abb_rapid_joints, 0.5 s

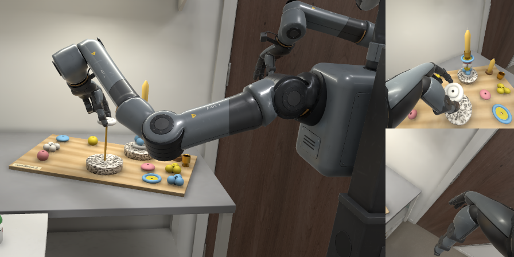R joints 101 38 -65 96 -110 93 -103, 498 86 1091, 0 0 -100, 100 0 0, 96, tips 17 -13 122, 29 106 123, 6 107 125, -18 107 121. L joints -9 65 41 84 95 -93 -13, 408 606 970, -9 -40 -91, -99 9 6, 31, tips 17 -14 124, 26 -78 125, 6 -44 66, -13 -41 58. Torso joints 606. Base. Camera -884 686 1382, 92 -25 -31, -22 -97 11
T_ROB_R: MoveAbsJ [100.6,37.9,-65.4,95.7,-109.7,92.6,-102.6], vmax, fine, tool0;
T_ROB_R: g_MoveTo 96.0;
T_ROB_R: Set_thumb [16.8,-12.7,121.9];
T_ROB_R: Set_index [29.1,106.0,123.5];
T_ROB_R: Set_middle [5.6,107.0,124.6];
T_ROB_R: Set_ring [-18.0,106.8,121.1];
T_ROB_L: MoveAbsJ [-9.3,65.4,40.8,84.2,94.6,-92.8,-13.5], vmax, fine, tool0;
T_ROB_L: g_MoveTo 30.6;
T_ROB_L: Set_thumb [16.5,-13.9,123.7];
T_ROB_L: Set_index [26.4,-78.0,125.4];
T_ROB_L: Set_middle [5.6,-44.1,65.5];
T_ROB_L: Set_ring [-13.4,-41.3,58.4];
Set_torso [606.1];
Set_base [0.0,0.0,0.0];

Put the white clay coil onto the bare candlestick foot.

T_ROB_L: MoveAbsJ [-9.3,64.8,40.4,84.1,94.3,-92.3,-14.0], vmax, fine, tool0;
T_ROB_L: g_MoveTo 15.7;
T_ROB_L: Set_thumb [17.6,-20.5,123.4];
T_ROB_L: Set_index [25.5,-72.2,124.0];
T_ROB_L: Set_middle [5.6,-44.1,65.4];
T_ROB_L: Set_ring [-13.2,-40.8,58.7];
Set_base [-0.1,0.0,0.0];
